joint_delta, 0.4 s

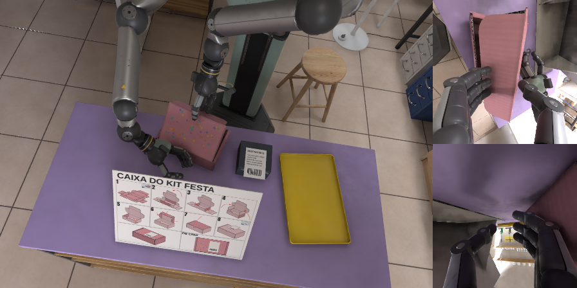R joints 71 21 -101 49 -32 45 -49, 654 -15 867, -3 82 -57, -100 -3 0, 28, tips 0 -24 145, 23 22 147, 0 22 147, -23 22 146. L joints 117 -4 -119 112 -63 -9 25, 485 -41 997, 42 2 -91, 91 1 43, 47, tips 0 33 145, 23 -31 147, 0 -32 147, -23 -32 147. Torso joints 785. Base. Camera 1018 170 1899, -44 -10 -89, -42 90 10

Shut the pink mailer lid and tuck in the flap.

R500500500501500500500501t500500500i500500500m500500500r500500500 L467443461515480389579501t500500500i500500500m500500500r500501500 B500500500
